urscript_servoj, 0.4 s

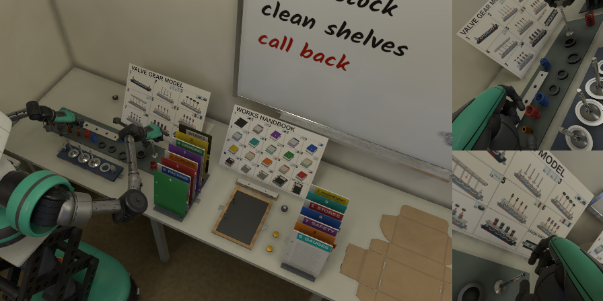R joints 46 31 -52 87 15 -70 59, 605 -169 112, 8 -1 -100, 97 -23 8, 15, tips 17 25 107, 17 68 108, 6 43 74, -10 40 66, -21 39 60. L joints 27 51 -40 108 45 -55 13, 485 183 101, 1 -1 -100, -88 47 -1, 27, tips 16 -18 107, 16 -76 107, 7 -44 74, -10 -41 66, -22 -39 59. Torso joints 298. Base. Camera -273 -937 1576, 54 25 -80, 46 -89 3
servoj([0.7971, 0.5413, -0.9041, 1.5106, 0.2643, -1.2135, 1.0246]) # right
rq_move(214) # right
set_thumb([0.017, 0.025, 0.107]) # right
set_index([0.017, 0.068, 0.108]) # right
set_middle([0.006, 0.043, 0.074]) # right
set_ring([-0.010, 0.040, 0.066]) # right
set_little([-0.021, 0.039, 0.060]) # right
servoj([0.4747, 0.8915, -0.7060, 1.8919, 0.7851, -0.9527, 0.2343]) # left
rq_move(183) # left
set_thumb([0.016, -0.018, 0.107]) # left
set_index([0.016, -0.076, 0.107]) # left
set_middle([0.007, -0.044, 0.074]) # left
set_ring([-0.010, -0.041, 0.066]) # left
set_little([-0.022, -0.039, 0.059]) # left
set_torso([0.298])
set_base([0.000, 0.000, 0.0000])

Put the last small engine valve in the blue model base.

servoj([0.7732, 0.5229, -0.9134, 1.4628, 0.2323, -1.1677, 1.0429]) # right
rq_move(237) # right
set_thumb([0.018, 0.030, 0.107]) # right
set_index([0.019, 0.060, 0.108]) # right
set_middle([0.007, 0.043, 0.074]) # right
set_little([-0.021, 0.040, 0.059]) # right
servoj([0.4738, 0.8920, -0.7054, 1.8932, 0.7840, -0.9526, 0.2358]) # left
rq_move(184) # left
set_little([-0.021, -0.039, 0.059]) # left
set_base([0.000, 0.000, -0.0002])
